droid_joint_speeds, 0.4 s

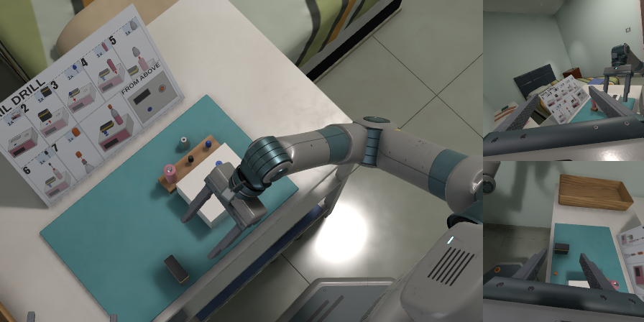R joints 39 10 -48 121 -128 93 -5, 477 125 189, 10 63 -77, 99 -16 0, 84. L joints 3 33 47 122 104 -81 134, 490 414 388, 70 -71 -7, -70 -68 -21, 128. Torso joints 721. Camera 178 327 1721, 22 -23 -95, -72 -70 1

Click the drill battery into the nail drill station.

[0.08, -0.30, -0.30, -0.52, -0.20, -0.03, -0.07, 0.35, 0.00, 0.00, 0.00, 0.01, 0.00, 0.00, 0.01, 0.00, -0.001]
